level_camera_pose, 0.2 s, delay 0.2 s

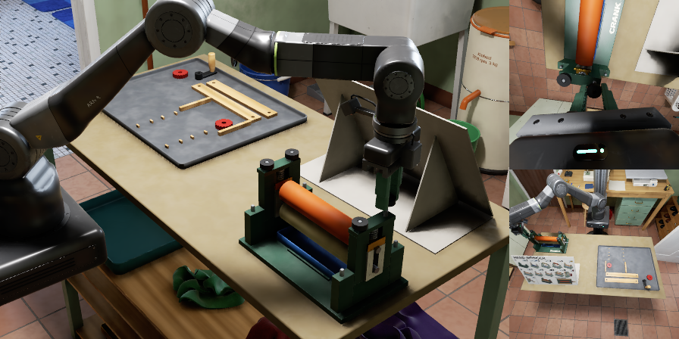R 217 685 1044, 0 100 0, 61 0 80, 26. Base. Camera 890, -1 51 86, 100 1 0
R554671511500600500561500580026 B500500500

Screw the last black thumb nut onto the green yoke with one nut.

R554671511500600500561500579001
